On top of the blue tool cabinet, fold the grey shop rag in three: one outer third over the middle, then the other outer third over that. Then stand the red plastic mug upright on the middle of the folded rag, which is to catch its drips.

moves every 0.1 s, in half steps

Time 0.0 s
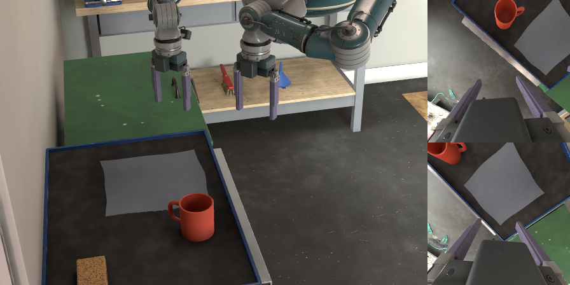C531 R469713650500600500417500556080e465656706 L521701615500600500417500556080e567647585

R500500500500500500474
R500502503500506500500 L512500492
R501506508500514500500 L530500476
R500512516500524500500 L551500459
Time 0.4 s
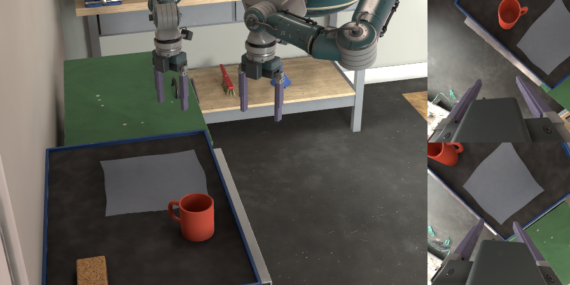C531 R469713651500600500421500561062e466656706 L525701612500600500417500556080e570646583

R499516520500532500500 L567500447
R499518523500536500500 L575500440
R499518523500536500500 L578500440
R498518524500536500500 L578500440
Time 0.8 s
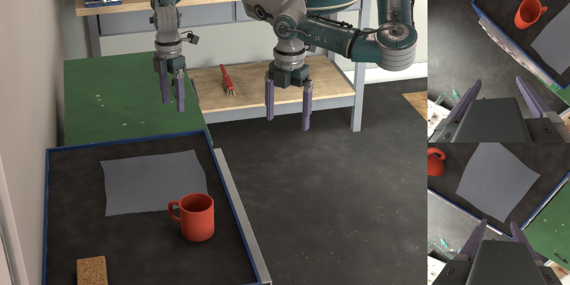C531 R469717655500600500436500577054e467656711 L538701601500600500417500556080e588645577

R499518523500538500500 L579500438
R499518523500538500500 L573502443
R499518523500536500500 L563502451
R498518524500536500500 L550500458
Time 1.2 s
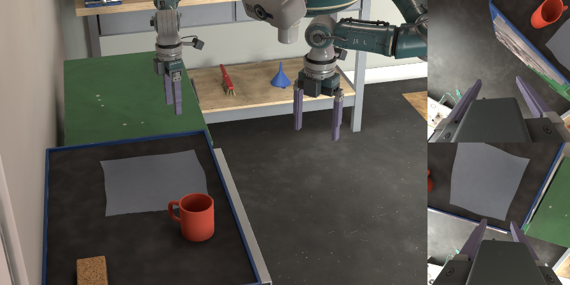C531 R469721661501600500461500592054e470655716 L554701589500600500417500556080e607640577

R498516524502534501500 L537500471
R499510523502528501500 L522500482
R501506521500522500500 L509500492
R499502514500514500500
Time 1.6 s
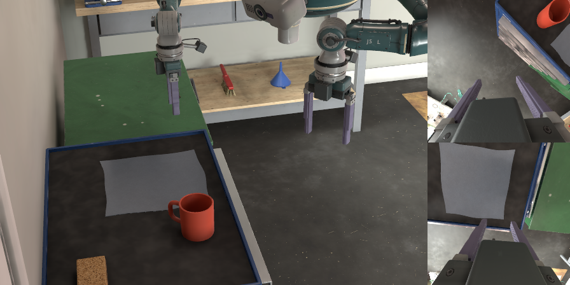C531 R469723665500600500478500598054e472654720 L558701586500600500417500556080e613638578

L500500500
hold
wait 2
R502504501 L500504500
R502514501e502514501 L500514500e500508497
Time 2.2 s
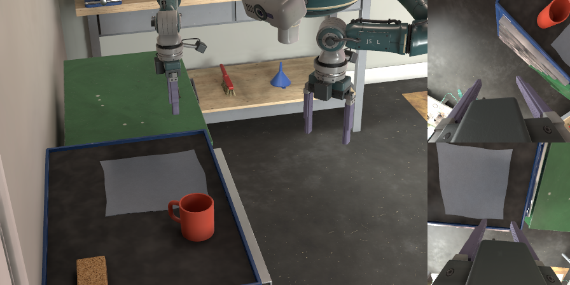C531 R469723666500600500481500598054e472654720 L558701586500600500417500556080e613639578

R500530500e500530503 L500530500e500524497
R500544500e500542500 L500542500e500540500
R500552500e503546500 L500552500e502548501
R500550500e503546500 L500550500e500546500
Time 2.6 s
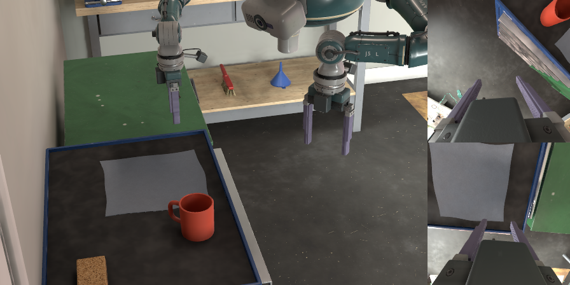C531 R469731666500600500480500598054e472661720 L558709586500600500417500556080e613645578

R500548500e502546501 L500548500e500544500
R500544500e500544500 L500544500e500544500
R500542500e500542500 L500542500e500544500
R500542500e500542500 L500542500e500542500
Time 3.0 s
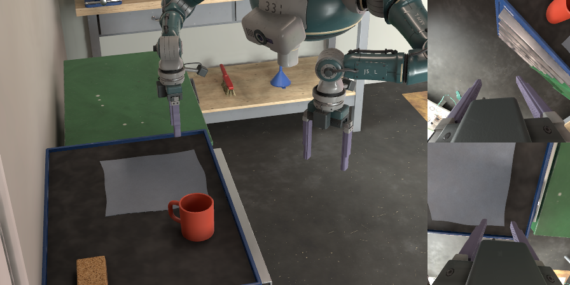C531 R469741666500600500481500598054e472671720 L558719586500600500417500556080e613655578

R500542500e500542500 L500542500e500542500
R500542500e500542500 L500542500e500542500
R500540500e499542502 L500540500e500542500
R500542500e499542502 L500542500e500542500
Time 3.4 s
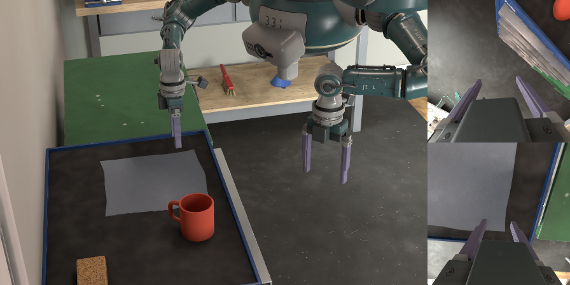C531 R469750666500600500480500598054e472679720 L558728586500600500417500556080e613663578

R500538500e499540502 L500538500e500540500
R500530500e497536503 L500530500e501536498
R500516500e497522503 L500516500e501522498
hold
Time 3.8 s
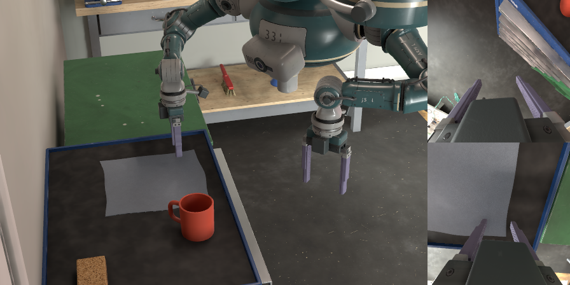C531 R469756666500600500480500598054e472687720 L558734586500600500417500556080e613670578

hold
hold
hold
hold
R500504500499502502500 L500500500
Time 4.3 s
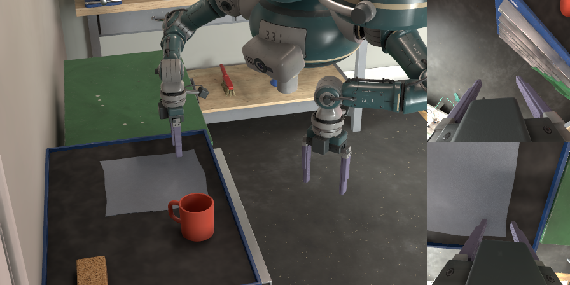C531 R469756666500600500481500598054e472687720 L558734586500600500417500556080e613670578

R499516502
R499526504
R499526502
R500520500
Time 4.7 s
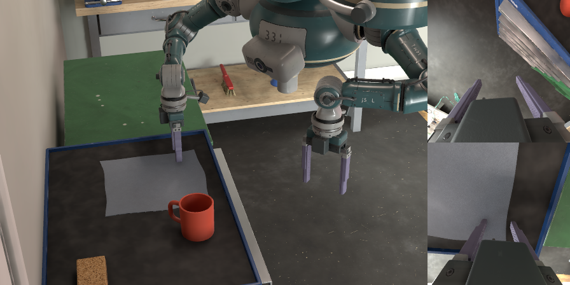C531 R469760666500600500481500598054e473688721 L558734586500600500417500556080e613670578

R500512500
hold
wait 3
R499506502502502501493
R499504502
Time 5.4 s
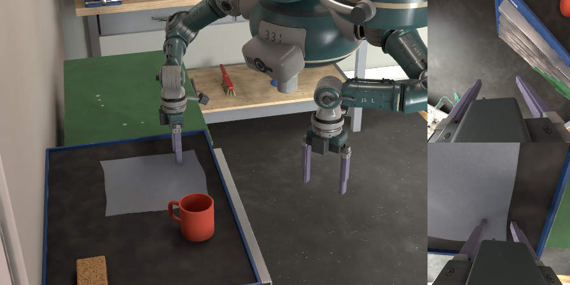C531 R469761666500600499481501598054e474688721 L558734586500600500417500556080e613670578

hold
R500504503503500500493
R500504503503500500493
R500504503502500501493
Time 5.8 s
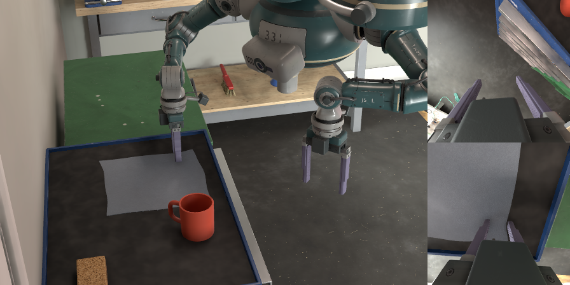C531 R468761666500600499482501598040e474689720 L558734586500600500417500556080e613670578

R502504504500500500493
R502504504501500498493
R500502503503500500493
R500504503502500501493
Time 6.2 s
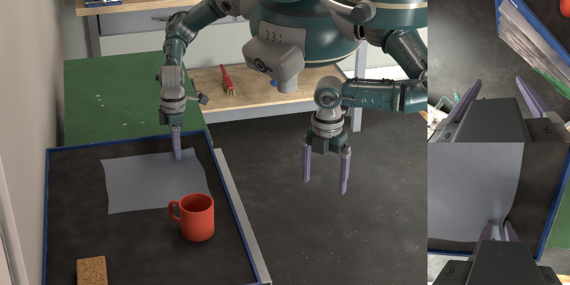C531 R468761666500600499482501598027e474688720 L558734586500600500417500556080e613670578

R500504503502500501493
R502504504503500500493
R500504503503500500493
R500504503500500500494
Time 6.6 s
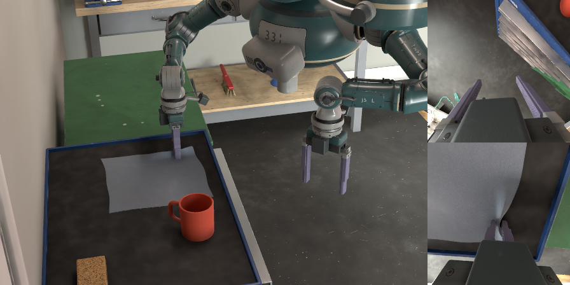C531 R468761666500600500482500598013e474689720 L558734586500600500417500556080e613670578

R500504503500500500495
hold
R502502504503500500497
R502504504
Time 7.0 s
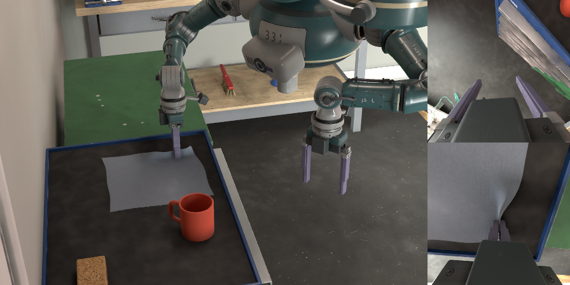C531 R468761666500600499482501598003e474688720 L558734586500600500417500556080e613670578

R502504501
R502504501500500500500
hold
hold
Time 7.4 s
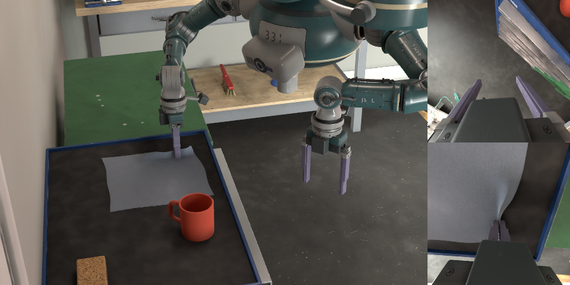C531 R468761666500600499482500598003e474688721 L558734586500600500417500556080e613670578

R503498497509500502500
R504492493520500504500
R504484485530500504500
R504480483535500505500
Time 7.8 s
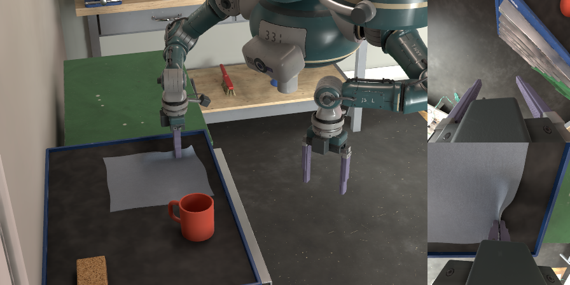C531 R469759665498599511482488598003e473693713 L558734586500600500417500556080e613670578

R505482478538500508500e494538404
R509484474539500506500e487524396
R508486468539500506500e469494389
R507488469539500506500e461468387
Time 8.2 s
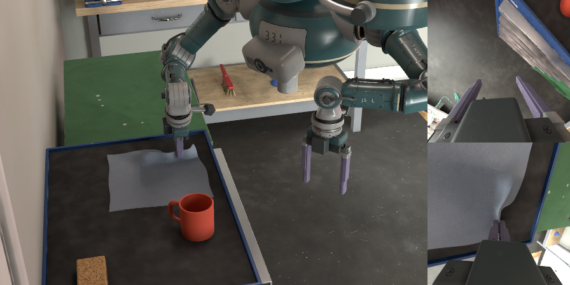C531 R471756660494593537482462591003e470698692 L558734586500600500417500556080e613670578

R503490471538500508500e470460385
R503494471538500508500e492466387
R505498468538496508500e516474386
R506498461535492508500e539482387
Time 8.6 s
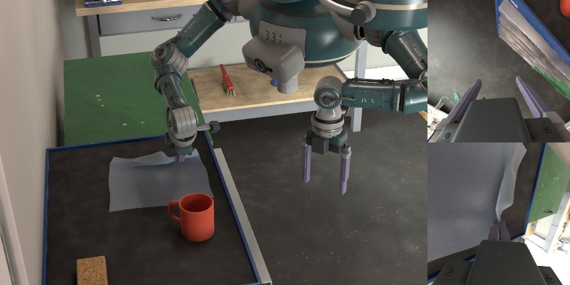C531 R472755654488578561485437576003e468691669 L558734586500600500417500556080e613670578

R507500457529484509500e554488400
R507504457523476506500e564492413
R506504464516470506500e559494435
R504504470512468505500e551494454
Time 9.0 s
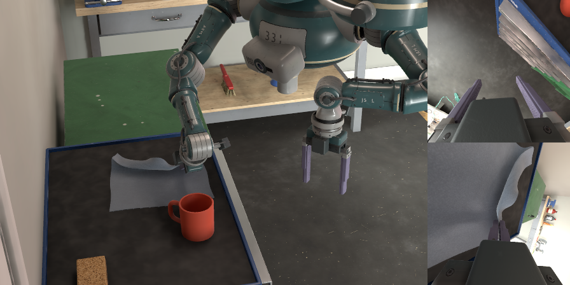C531 R473755645474565571478424561003e480689650 L558734586500600500417500556080e613670578

R502504478507472504500e538496469
R503504484506480502500e529498480
R502502491502490501500
R501502498502496501500
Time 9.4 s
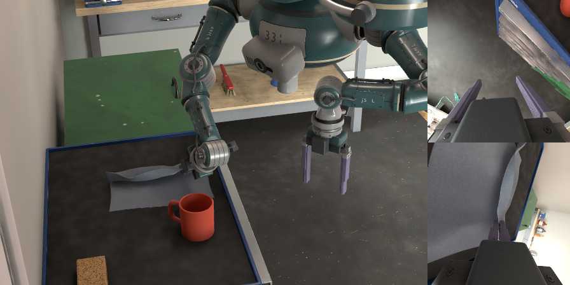C531 R474755641462562569471421554003e486689646 L558734586500600500417500556080e613670578

hold
hold
R500500500
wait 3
R499498502500500500531
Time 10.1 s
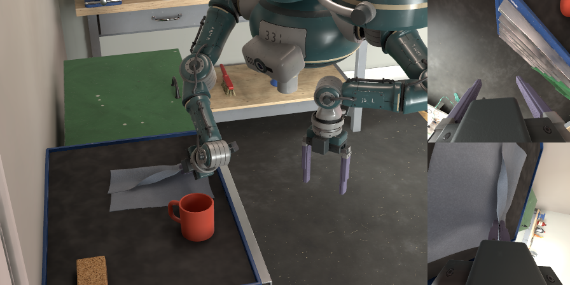C531 R474755641462561569471421554003e486689645 L558734586500600500417500556080e613670578

R497494503
R495490506
R495486509e475486505
R494484511e474484507
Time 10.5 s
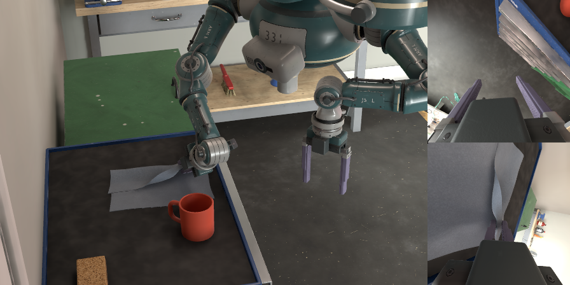C531 R473754643462561569471421554017e483687647 L558734586500600500417500556080e613670578

R496490507e483488504
hold
hold
R500500500
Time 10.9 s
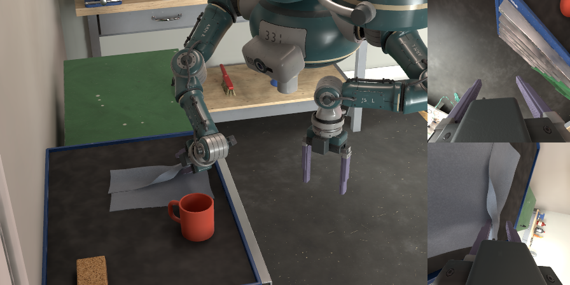C531 R472752644462561569471421554034e481686647 L558734586500600500417500556080e613670578

hold
R500500500500500500520
R502496494495502496500
R503492487489508494500e480480502
R502486478481514492500e466466503
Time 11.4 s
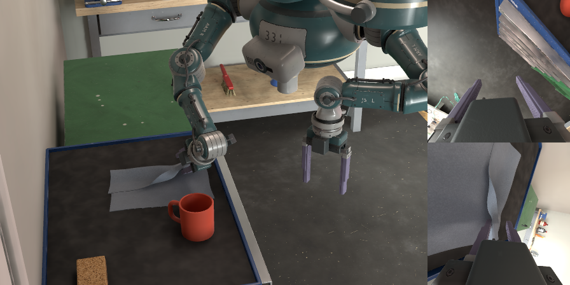C531 R473752643464563568470422556034e479685647 L558734586500600500417500556080e613670578

R501482470473516488500e458458507
R490484465469516487500e453458516
R475490461465514489500
R461496460464512494500
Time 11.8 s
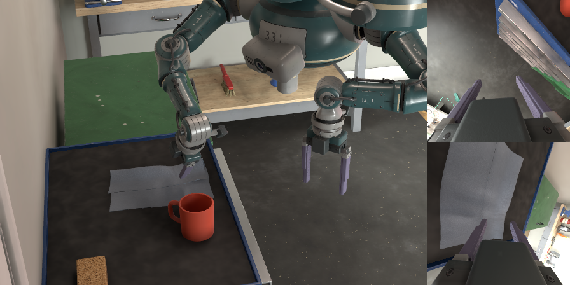C531 R471749636477580556472440575054e470676650 L558734586500600500417500556080e613670578

R449500458463510495500
R442502457461506497500
R440504456461506497500
R439506455461506497500
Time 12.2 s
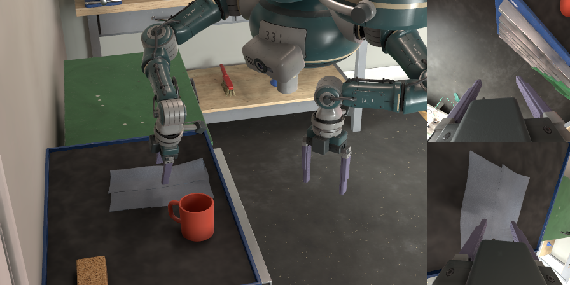C531 R461749628482591536475460588054e463673658 L558734586500600500417500556080e613670578

R436508455461506497500
R436516455463506498500
R438522456466506498500
R442526460470504499500
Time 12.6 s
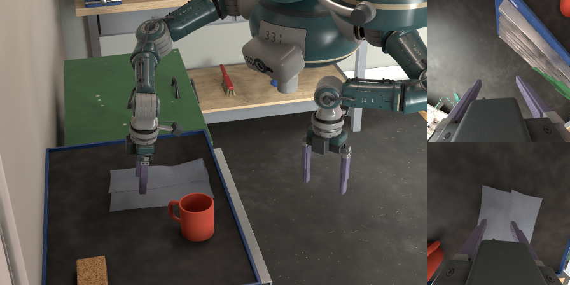C531 R448751619486598512479485597054e459673664 L558734586500600500417500556080e613670578

R451522468474504500500
R469516477484502500500
R488508490
R497504497497500500500
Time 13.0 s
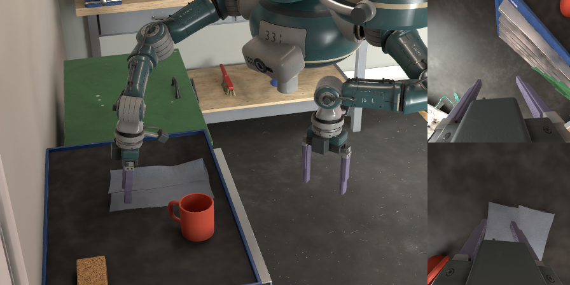C531 R440755613487599498481500598054e460675664 L558734586500600500417500556080e613670578

hold
hold
R504502498
R514514496
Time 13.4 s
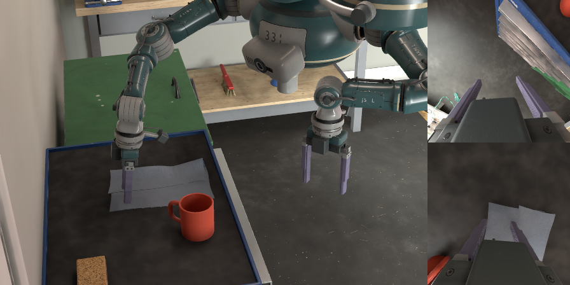C531 R440755613486599497481500598054e460675665 L558734586500600500417500556080e613670578

R519526492502500501500
R514528496
R505520497
R500512500
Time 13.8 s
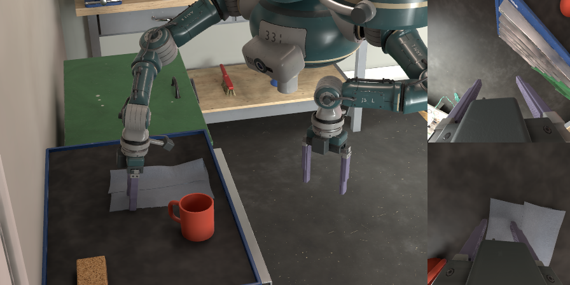C531 R442760612486599498481500598054e462678663 L558734586500600500417500556080e613670578

R500506500
R502506501
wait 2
R502506501498500499493
hold
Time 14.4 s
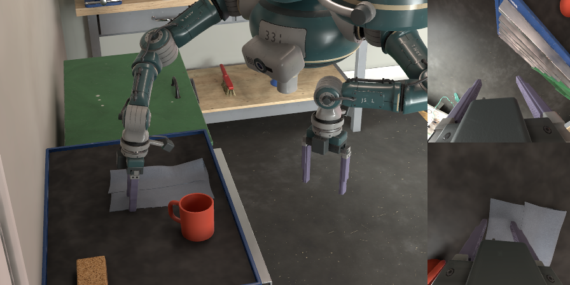C531 R442760612486599498481499598054e462678662 L558734586500600500417500556080e613670578

R502504501
hold
R501504498500500500493
hold
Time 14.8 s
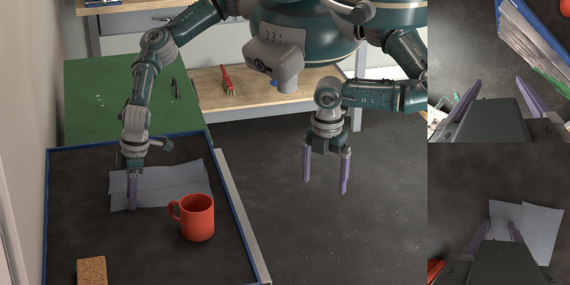C531 R442760612486599498481499598040e462678662 L558734586500600500417500556080e613670578

R501504498498500499493
hold
R503504500498500499493
hold
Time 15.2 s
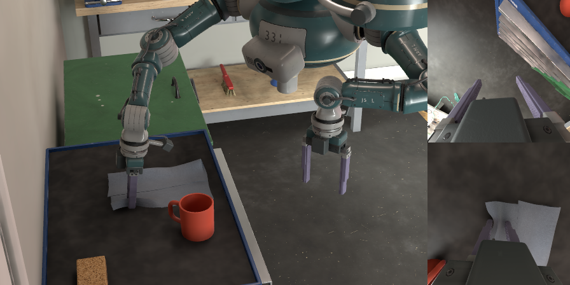C531 R442760612486599498481499598026e462678662 L558734586500600500417500556080e613670578

R503504500500500500493
hold
R501504498500500500493
hold
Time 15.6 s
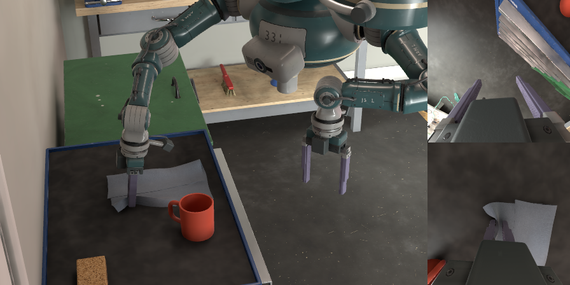C531 R442760612486599498481499598013e462678662 L558734586500600500417500556080e613670578

R502504501497500500496
R502504501
R502504501500500500497
hold
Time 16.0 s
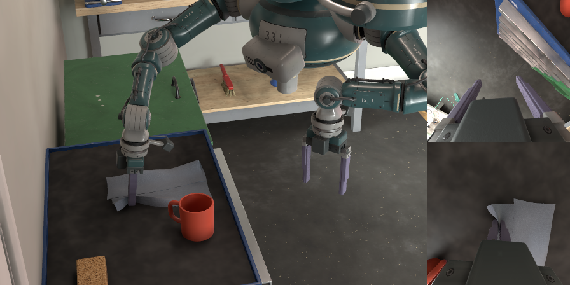C531 R442760612486599497481500598003e462678662 L558734586500600500417500556080e613670578

R500504503500500500497
hold
R500506503
R500506503501500498504
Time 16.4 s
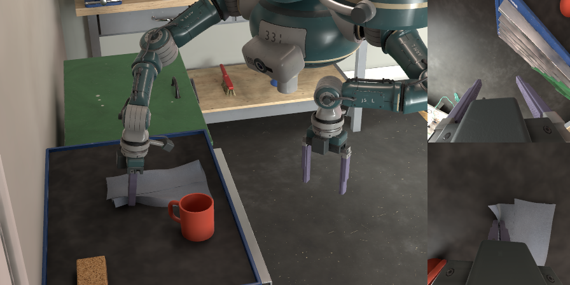C531 R442760612486599497481500598003e462678663 L558734586500600500417500556080e613670578

hold
hold
hold
hold
R499500507492502501500
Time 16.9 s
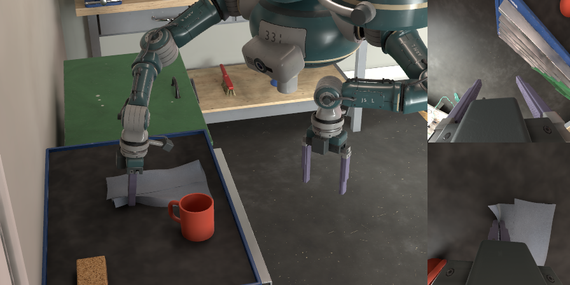C531 R442760612487599497481500598003e462678662 L558734586500600500417500556080e613670578

R497492513481502498500
R496486520471500494500
R496480520464500494500
R497482523462500492500
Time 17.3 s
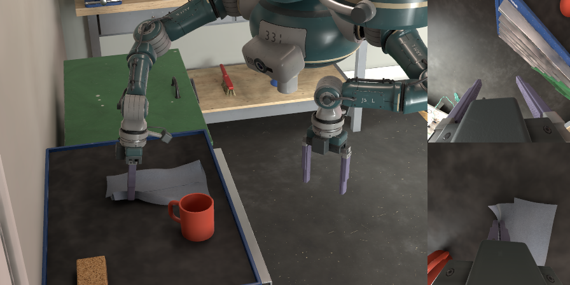C531 R442758615489597480482518597003e456676677 L558734586500600500417500556080e613670578

R497484526462500492500
R496486527462500492500
R496488527462500492500
R497492529461500491500
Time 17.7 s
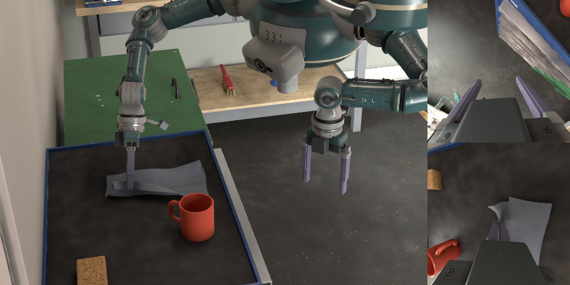C531 R441755620494589455484544588003e455674695 L558734586500600500417500556080e613670578

R497494529462498492500
R496498527467498493500
R492500525474496494500
R492500525477496497500
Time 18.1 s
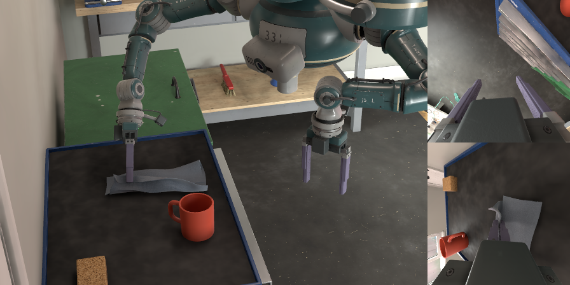C531 R440755626499576436485564576003e456673705 L558734586500600500417500556080e613670578

R491502529478488495500
R491504536478476495500
R492502535478470495500
R494502529484470497500
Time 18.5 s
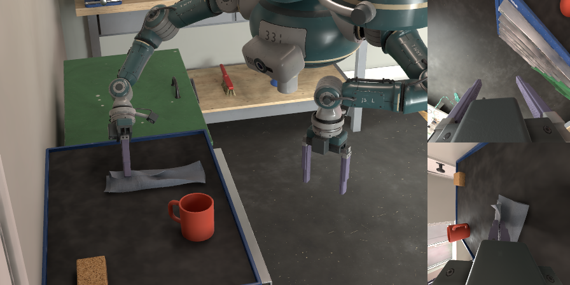C531 R438755633511566426479575563003e461681709 L558734586500600500417500556080e613670578

R496502520490472497500
R497502516494476498500
R500500510496486499500
hold
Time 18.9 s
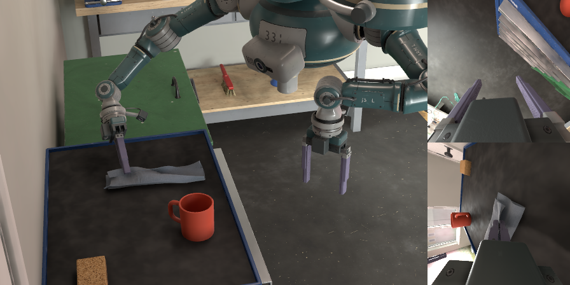C531 R437755637524561425471578555003e462685703 L558734586500600500417500556080e613670578

hold
hold
R503496497500500500531
R504490493
R506486489
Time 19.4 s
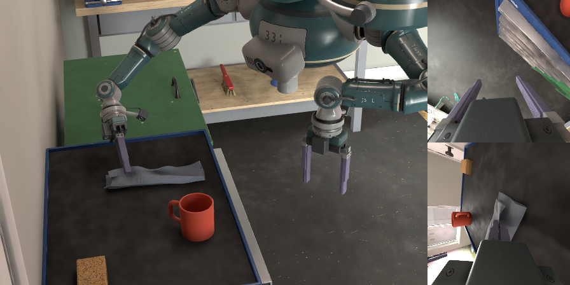C531 R438754636525561425471579554003e462685704 L558734586500600500417500556080e613670578

R506486489
R505490494
hold
hold
